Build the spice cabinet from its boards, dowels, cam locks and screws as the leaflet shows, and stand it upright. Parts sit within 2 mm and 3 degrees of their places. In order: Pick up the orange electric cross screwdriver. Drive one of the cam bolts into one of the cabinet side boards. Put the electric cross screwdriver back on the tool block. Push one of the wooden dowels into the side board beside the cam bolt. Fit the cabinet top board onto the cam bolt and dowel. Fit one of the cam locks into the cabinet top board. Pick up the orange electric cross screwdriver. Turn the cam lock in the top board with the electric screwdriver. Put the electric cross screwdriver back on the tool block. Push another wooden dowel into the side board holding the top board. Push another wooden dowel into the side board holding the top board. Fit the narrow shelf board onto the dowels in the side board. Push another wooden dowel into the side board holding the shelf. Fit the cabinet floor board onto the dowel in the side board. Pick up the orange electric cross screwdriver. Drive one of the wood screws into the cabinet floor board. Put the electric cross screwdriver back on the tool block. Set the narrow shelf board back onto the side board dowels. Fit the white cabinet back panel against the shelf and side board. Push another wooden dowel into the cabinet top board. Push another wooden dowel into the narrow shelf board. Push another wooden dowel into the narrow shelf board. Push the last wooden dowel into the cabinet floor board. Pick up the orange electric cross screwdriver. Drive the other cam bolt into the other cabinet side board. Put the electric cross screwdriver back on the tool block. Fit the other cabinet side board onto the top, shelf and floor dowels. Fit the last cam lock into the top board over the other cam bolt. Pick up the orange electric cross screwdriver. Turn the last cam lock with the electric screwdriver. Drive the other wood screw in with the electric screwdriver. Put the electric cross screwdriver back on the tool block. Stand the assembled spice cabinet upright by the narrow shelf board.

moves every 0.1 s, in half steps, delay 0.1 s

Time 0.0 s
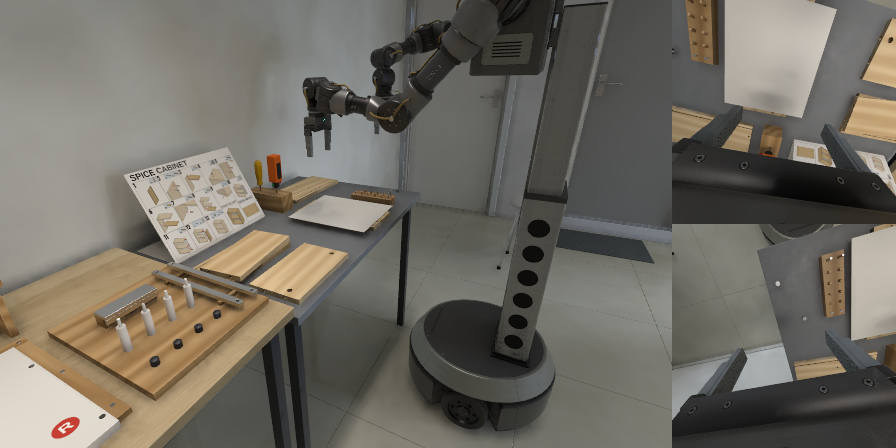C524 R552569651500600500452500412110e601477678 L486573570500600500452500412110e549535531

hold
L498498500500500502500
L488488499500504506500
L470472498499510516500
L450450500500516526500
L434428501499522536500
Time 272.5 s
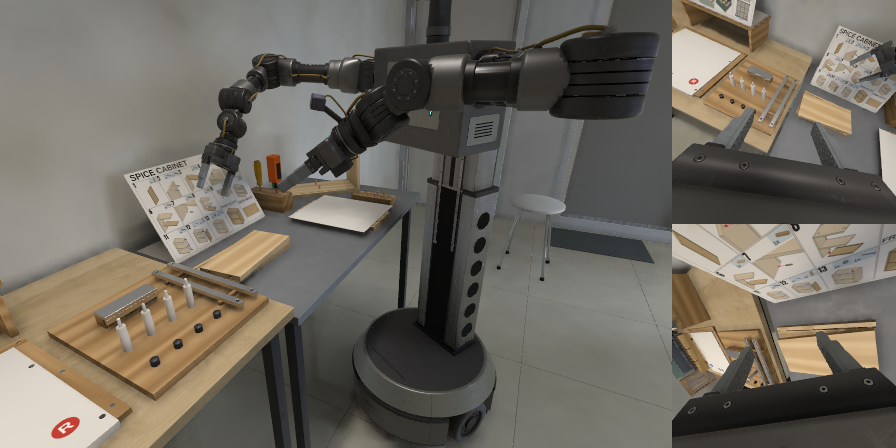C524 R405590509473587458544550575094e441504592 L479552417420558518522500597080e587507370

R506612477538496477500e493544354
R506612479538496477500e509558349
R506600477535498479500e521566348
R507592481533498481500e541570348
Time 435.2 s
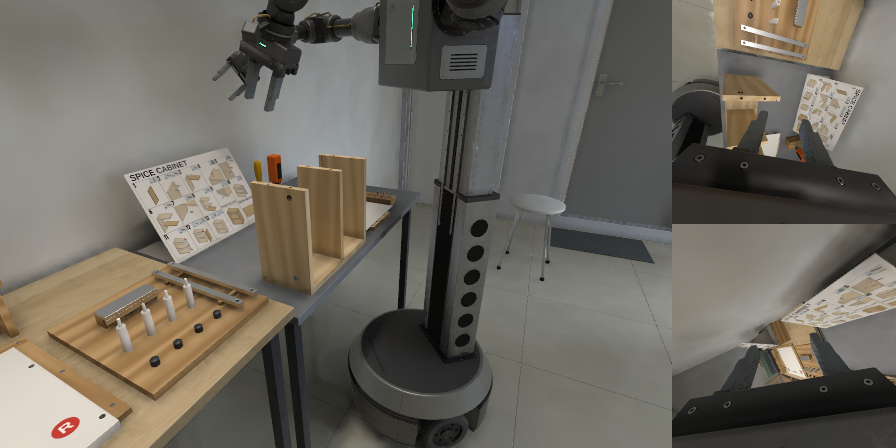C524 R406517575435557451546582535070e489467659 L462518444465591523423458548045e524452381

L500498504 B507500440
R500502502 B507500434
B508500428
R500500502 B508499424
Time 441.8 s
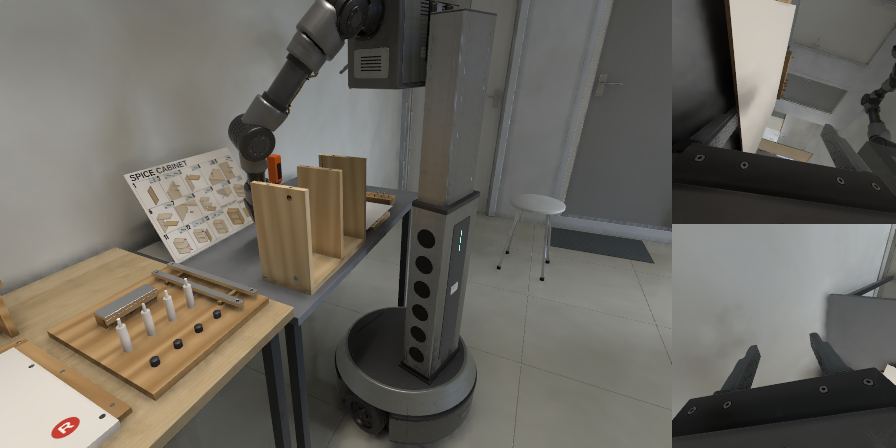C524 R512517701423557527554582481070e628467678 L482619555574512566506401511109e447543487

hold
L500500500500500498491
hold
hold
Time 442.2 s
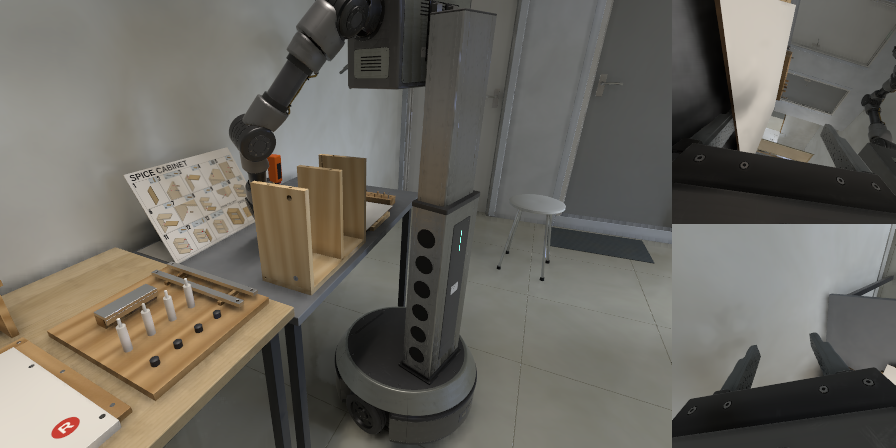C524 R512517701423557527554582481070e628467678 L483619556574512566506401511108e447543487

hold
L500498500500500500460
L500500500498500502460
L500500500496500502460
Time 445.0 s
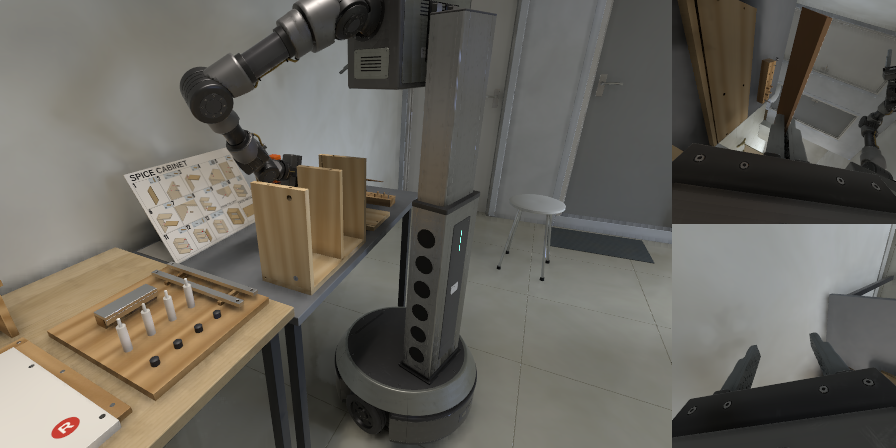C524 R512517701423557527554582481070e628467678 L481586557561531573512406531003e427513467

L486390505492478503500
L486390503492478503500
L482390505494478502500
L471396508494478502500
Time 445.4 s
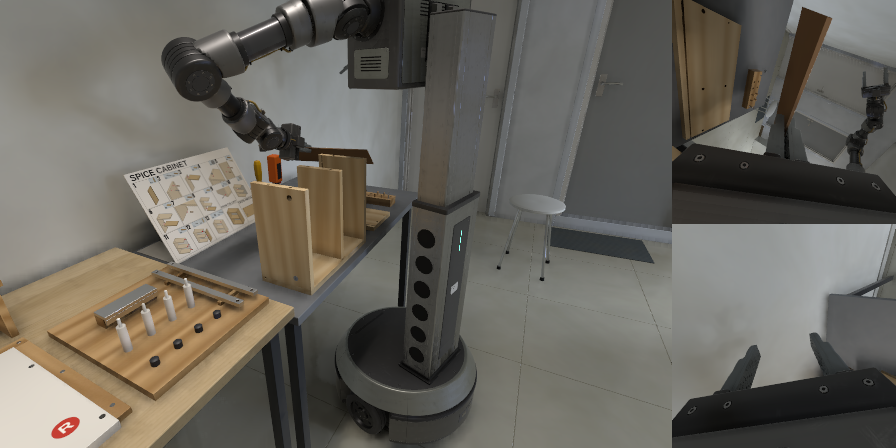C524 R512517701423557527554582481070e628467678 L478567558549538578509408539003e427499455

L445416514494478502500
L419440522494476502500
L402466526494476502500e494462496
L390480526494476502500e492470505
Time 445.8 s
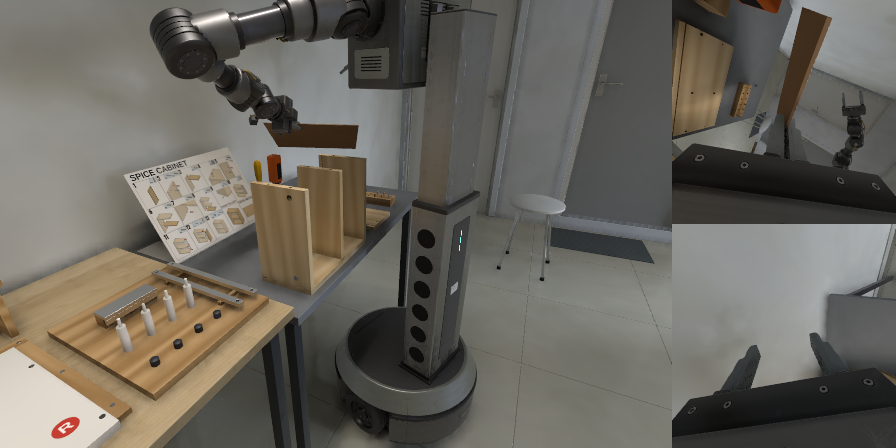C524 R512517701423557527554582481070e628467678 L467546561532546583504412547003e427489448

L388484529496476504500
L390486526494474504500
L390484526494474504500
L388484527496474504500
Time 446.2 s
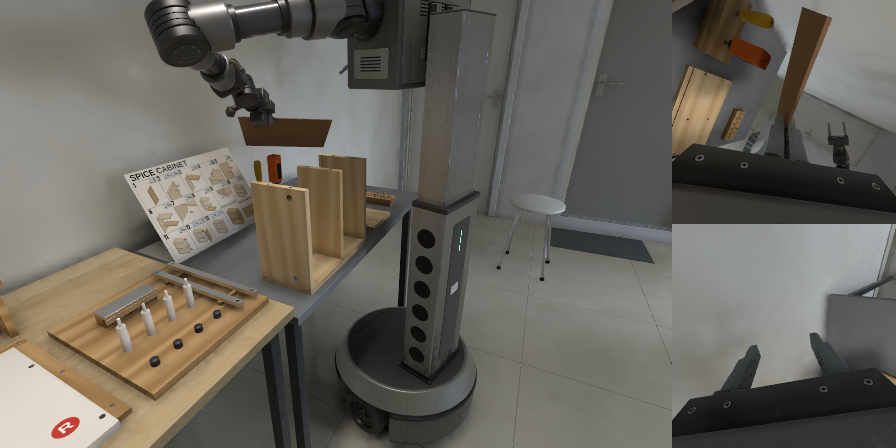C524 R512517701423557527554582481070e628467678 L444543566516551584498415552003e425484450

L388484527496474504500
L392480526496474504500
L390462526499472508500
R498502502 L394446530501472510500
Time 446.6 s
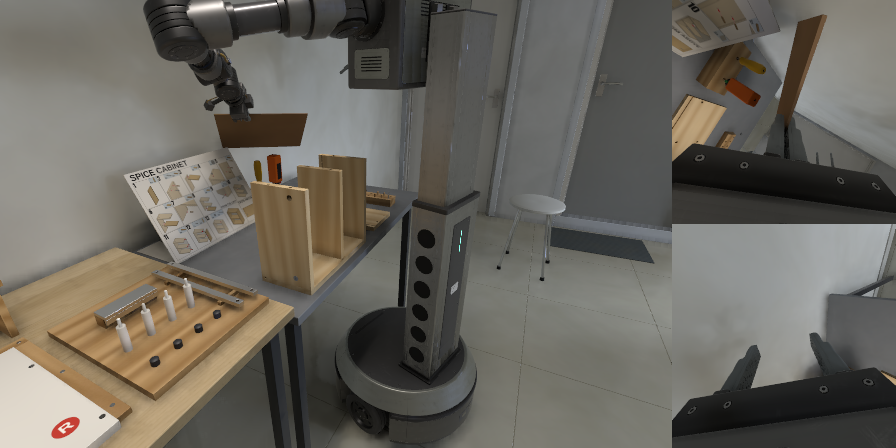C524 R513517701423557527554582481070e628467678 L422540571501556583490418556002e423482454

L402430530503472510500
L410418529503472510500e488472521
L414412525503470512500e486464527
L421414520505470512500e488468523
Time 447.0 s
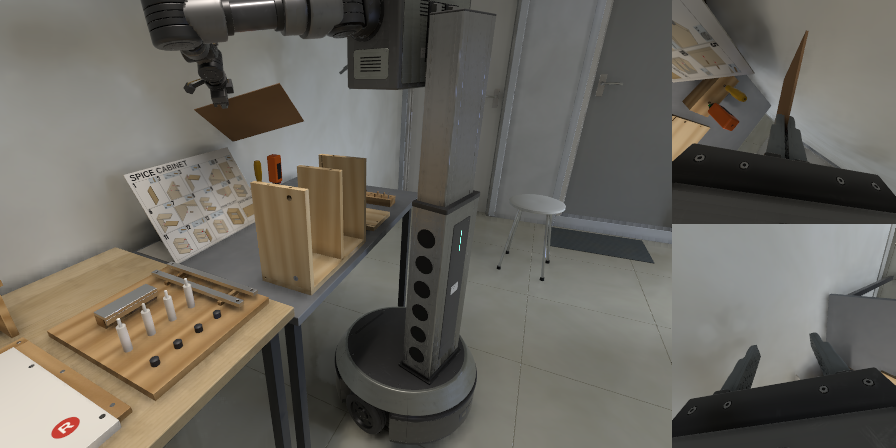C524 R512517701423557527554582481070e628467678 L403528576485560579482420558003e420477459

L449444510e497488512
R498498500 L476476504506488506500e500496502
L492496501e502504494
hold
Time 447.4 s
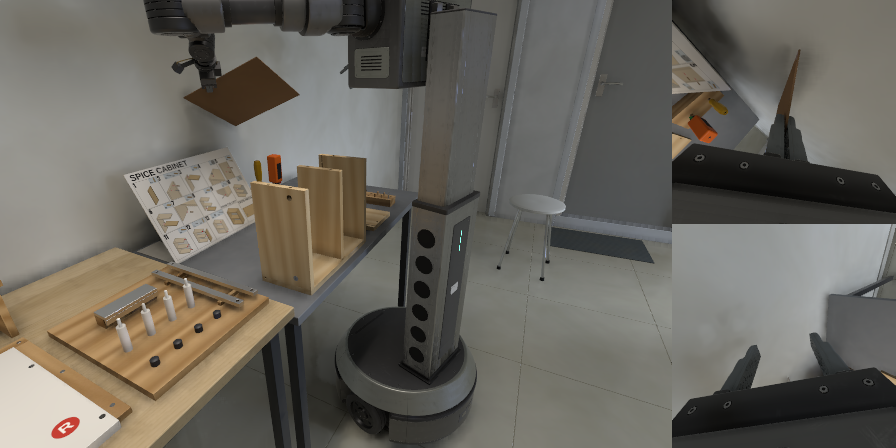C524 R513517702423557527554582481070e628467678 L393517578474560575479420556003e418471463

hold
hold
B497500507
B491500520
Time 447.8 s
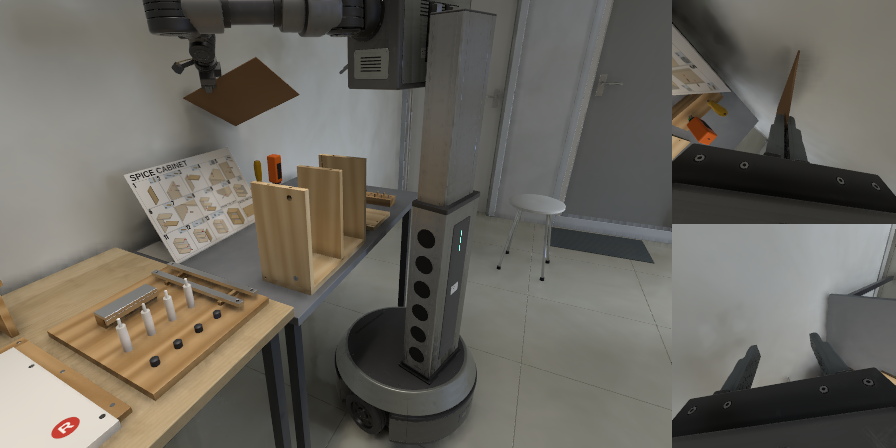C524 R512517701423557527554582481070e628467678 L392517578473560575479420556003e418472463

R498498496 B485500536
L499498488 B479499551
R499494490 B475499562
R499496492 L503498490 B471498570
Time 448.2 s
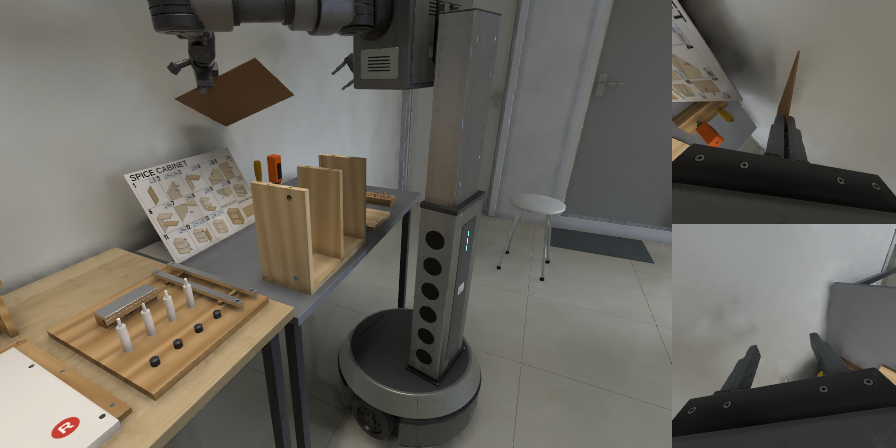C524 R500518693421557520556582486070e618467679 L392517559464558573474419552003e429472446

B469498574
B468498575
B469498573
L504496502 B471498568
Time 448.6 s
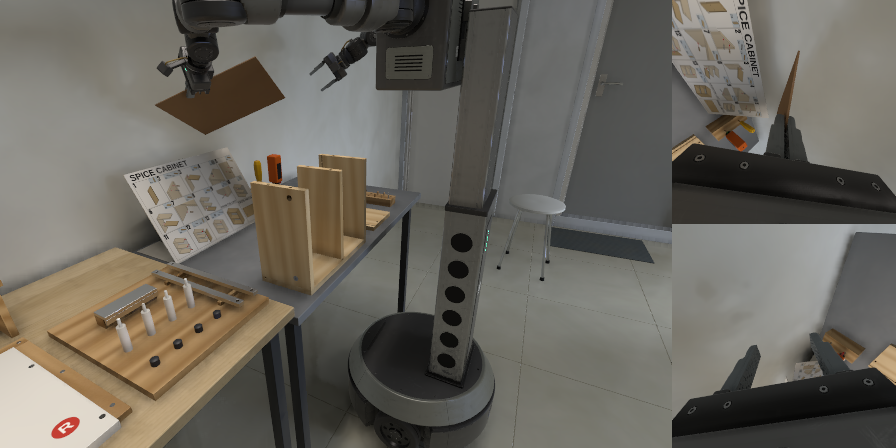C524 R477517666418557503557582498070e595467679 L400517512449558564464418545003e460472410

B474498561
B479499549
R500502504 B484499537
L499498508 B491500521
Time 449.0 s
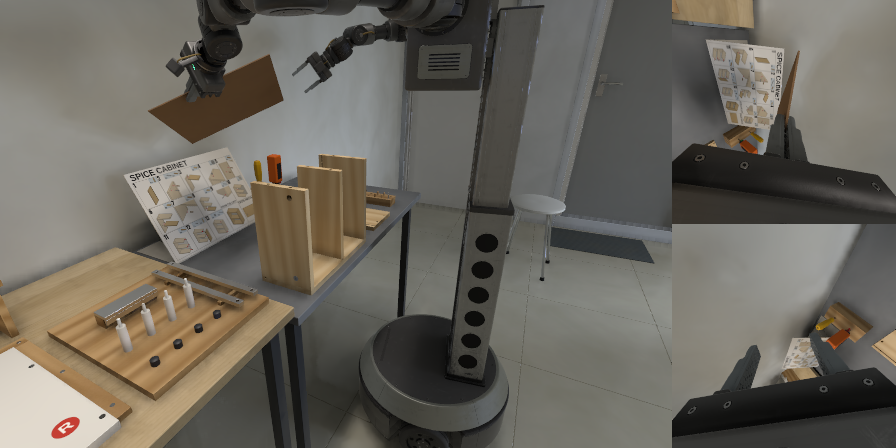C524 R462517640419557488557582509070e575467675 L415517475438558554456418538003e492472386

R501504508
R501504508 L495500510
hold
L500500502504500500500
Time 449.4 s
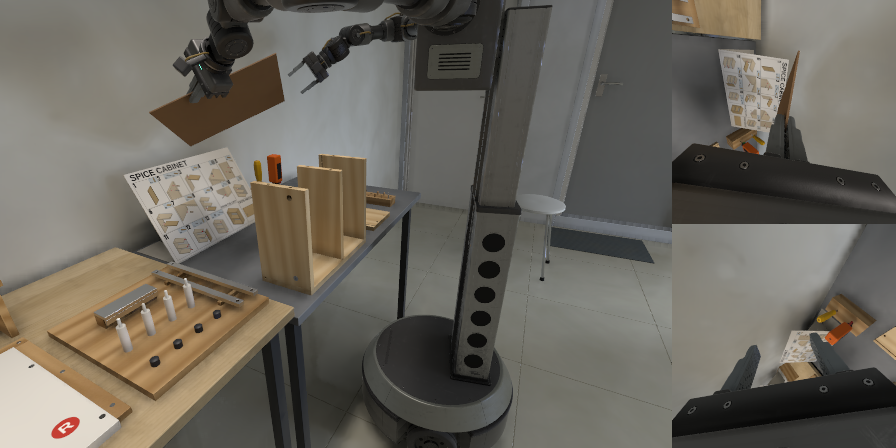C524 R460517636419557485556582511070e572467674 L418517469436558551455418536003e499472382

hold
hold
hold
hold
